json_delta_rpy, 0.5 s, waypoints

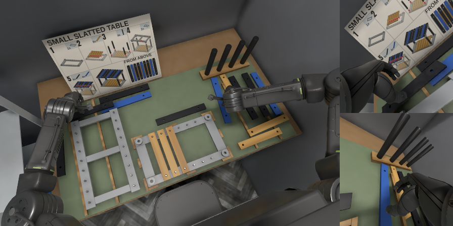R 486 -277 70, 0 0 -100, 72 -69 0, 41, tips 12 12 105, 20 66 106, 5 66 105, -8 34 54, -18 33 49. L 655 318 99, 0 0 -100, -100 0 0, 38, tips 13 -14 104, 20 -65 105, 6 -64 105, -9 -34 55, -19 -34 49. Base. Camera 211 103 847, 35 -15 -92, -35 -94 2

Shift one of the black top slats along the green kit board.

{"right": {"position": {"x": 14.6, "y": 180.6, "z": 6.9}, "rotation": {"roll": 0.3, "pitch": 0.1, "yaw": 39.0}, "thumb": {"thumb_x": 0.1, "thumb_y": -0.7, "thumb_z": 0.0}, "index": {"index_x": 0.0, "index_y": 0.4, "index_z": 0.0}, "middle": {"middle_x": 0.0, "middle_y": 0.1, "middle_z": 0.0}, "ring": {"ring_x": 0.0, "ring_y": 0.0, "ring_z": 1.7}, "little": {"little_x": 1.0, "little_y": -1.0, "little_z": 0.8}}, "left": {"position": {"x": 0.1, "y": 0.4, "z": -0.6}, "thumb": {"thumb_x": 0.1, "thumb_y": 0.1, "thumb_z": 0.0}, "index": {"index_x": 0.0, "index_y": -0.1, "index_z": 0.0}, "middle": {"middle_x": 0.0, "middle_y": -0.1, "middle_z": 0.0}, "ring": {"ring_x": 0.2, "ring_y": -0.2, "ring_z": 0.0}, "little": {"little_x": 0.2, "little_y": 0.0, "little_z": -0.2}}, "base": {"forward": -0.1, "left": -0.2, "turn_left": 0.0}}
